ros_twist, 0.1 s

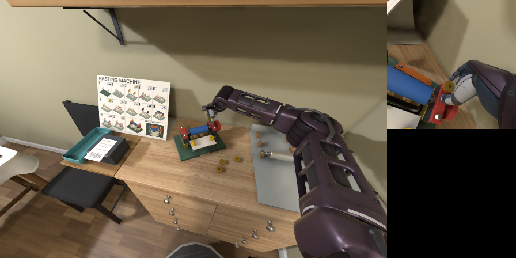R 631 -182 115, 0 1 -100, 100 3 0, 25, tips 13 13 104, 12 65 105, 5 36 62, -8 34 55, -18 33 50. Base. Camera 133 -16 525, 72 -12 -68, -16 -99 0

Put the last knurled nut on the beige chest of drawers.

twist: {linear: {x: 0.001, y: -0.004, z: 0.014}, angular: {x: -0.08, y: 0.03, z: -0.18}}
gripper: {position: 0.022}
thumb: {thumb_x: -0.005, thumb_y: 0.024, thumb_z: 0.003}
index: {index_x: 0.010, index_y: -0.022, index_z: 0.000}
middle: {middle_x: 0.000, middle_y: 0.000, middle_z: 0.000}
ring: {ring_x: 0.000, ring_y: 0.000, ring_z: 0.000}
little: {little_x: 0.000, little_y: 0.000, little_z: 0.000}
cmd_vel: {linear: {x: 0.000, y: 0.000}, angular: {z: 0.00}}
